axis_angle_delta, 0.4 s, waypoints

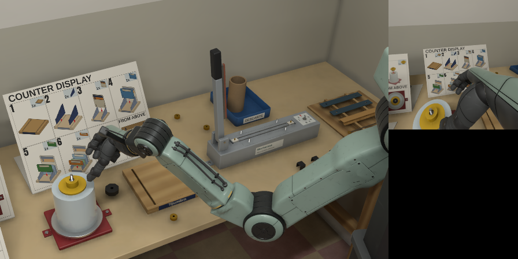R 321 672 194, -2 60 -80, 100 3 -1, 75, tips 20 7 149, 31 102 150, 8 100 150, -14 49 80. Camera -740 520 1101, 80 -8 -60, -7 -100 4

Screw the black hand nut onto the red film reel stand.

position: 2.6 -1.4 -1.6; rotation: -0.61 -0.10 0.79 17.5; gripper: 5.9; thumb: 0.0 1.0 0.0; index: 0.0 -0.8 0.0; middle: 0.1 -0.7 0.0; ring: 0.0 0.0 -0.1
